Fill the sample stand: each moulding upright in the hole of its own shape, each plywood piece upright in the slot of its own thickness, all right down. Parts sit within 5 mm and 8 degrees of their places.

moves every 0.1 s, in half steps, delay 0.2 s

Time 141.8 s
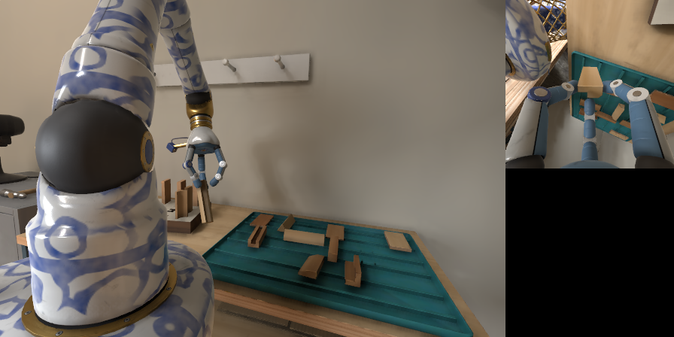C509 R464537409515591462560522577030t500475647i522514647m485509643e449437363

R442494538506440530500
R440496539507438527500
R438496540509438527500i494489496
R437496542508438525500
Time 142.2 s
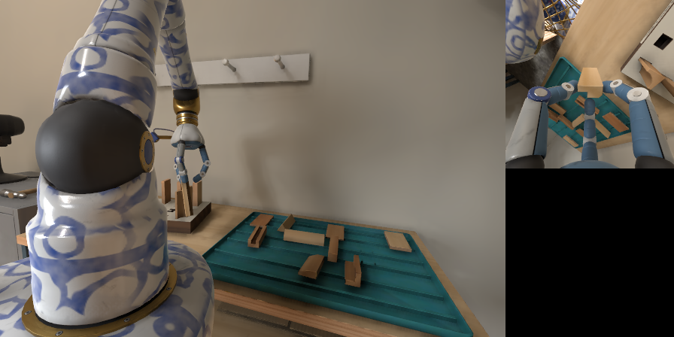C509 R451536418509595471514528595030t500475647i522514647m485509643e449437364

R435496543510436524500
R430496545511436522500
R425498549513436521500
R420504553512436519500
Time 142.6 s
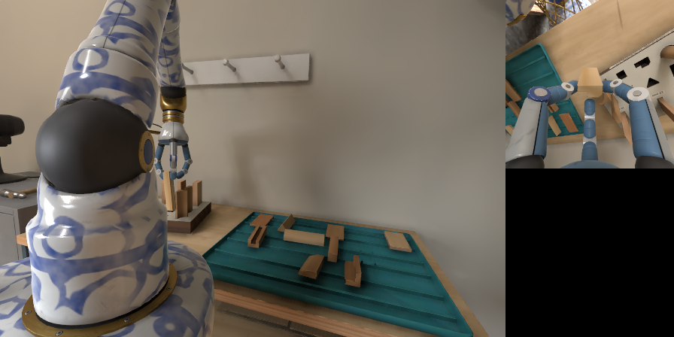C509 R437535427504598480465520591030t500475647i522514647m485509643e448439367

R415514556511440517500
R415526556512448513500
R437536542507470508500
R466538522504490505500
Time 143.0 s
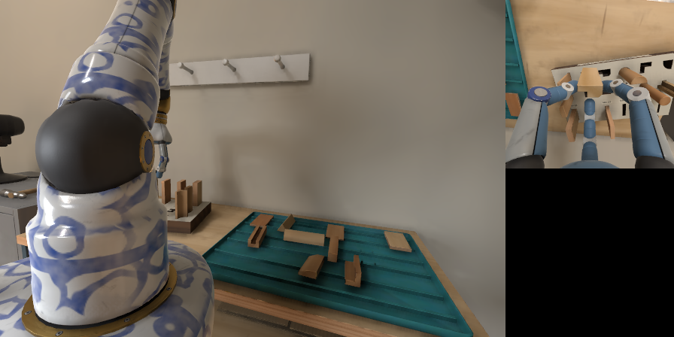C509 R417538440498599489423506564030t500475647i522514647m485509643e445446376

R488524509
R496508501
hold
R502500499
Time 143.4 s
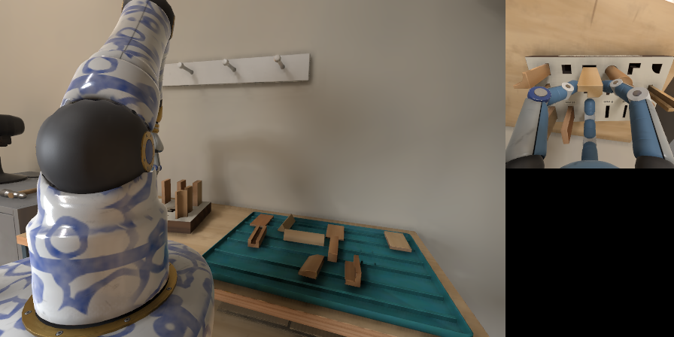C509 R413543444497599490420503560030t500475647i522514647m485509643e443450380

hold
hold
R500502500499498498500
R500506500
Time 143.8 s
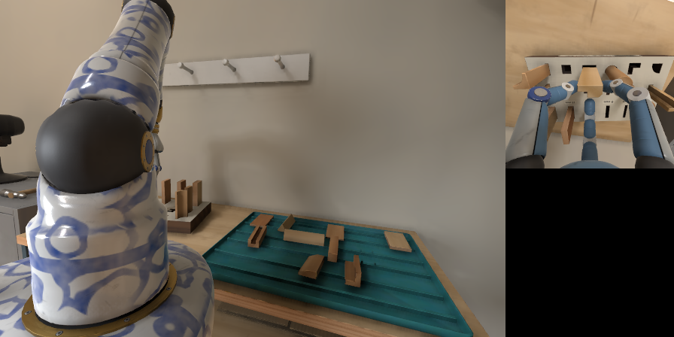C509 R413543443497599490420503561030t500475647i522514647m485509643e443450380

R502508499499498498500
R501510497
R499508498
R500508500
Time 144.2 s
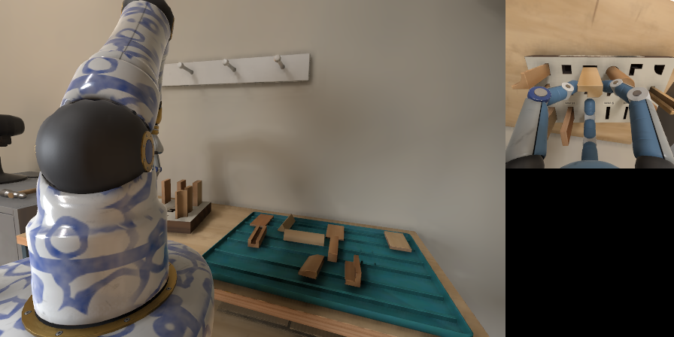C509 R413545443498599490420504559030t500475647i522514647m485509643e443451380

R501506502
R500506500
R500506500
R502508499
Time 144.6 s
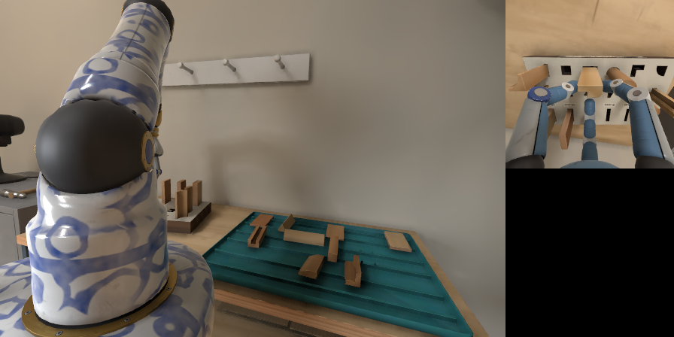C509 R413547443498599490420505559030t500475647i522514647m485509643e442451381

R502510499
R500510500
R500510500
R500510500
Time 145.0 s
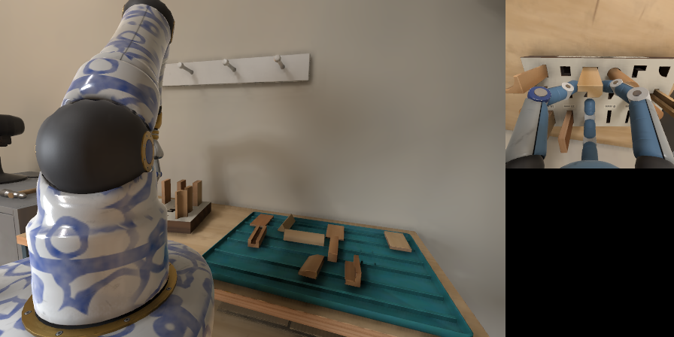C509 R413549443498599490420504559030t500475647i522514647m485509643e442452381

R500512500
R500512500
R502510499
R501510497
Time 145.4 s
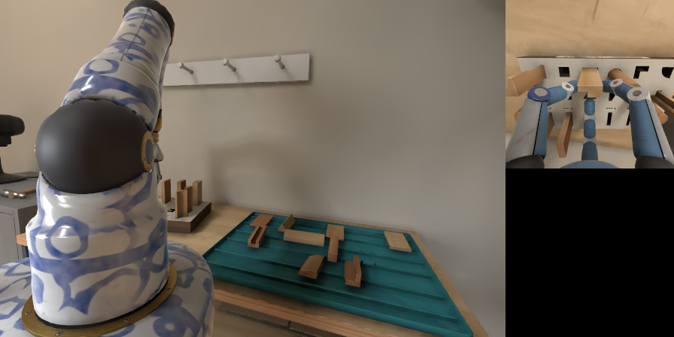C509 R413551443498599490420504559030t500475647i522514647m485509643e442453382

R499508498
R500500500
hold
hold
